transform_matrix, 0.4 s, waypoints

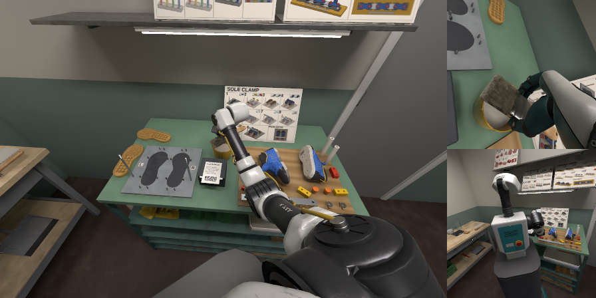R 597 -354 128, 0 -16 -99, 99 17 -3, 45, tips 14 16 124, 23 76 125, 7 76 125, -10 43 56, -22 42 51. Base. Head -30 45. Camera 66 -44 670, 61 -35 -71, -50 -87 0
matrix: -0.169 0.986 0.000 0.597 0.972 0.167 -0.164 -0.354 -0.162 -0.028 -0.986 0.128; gripper: 0.045; thumb: 0.014 0.016 0.124; index: 0.023 0.076 0.125; middle: 0.007 0.076 0.125; ring: -0.010 0.043 0.056; little: -0.022 0.042 0.051
base: 0.000 0.000 0.000
head: -0.524 0.785

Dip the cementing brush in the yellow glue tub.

matrix: -0.140 0.990 0.021 0.603 0.975 0.141 -0.169 -0.343 -0.170 -0.003 -0.985 0.131; gripper: 0.030; thumb: 0.017 0.047 0.116; index: 0.021 0.060 0.122; middle: 0.006 0.061 0.120; little: -0.021 0.042 0.051
head: -0.522 0.784
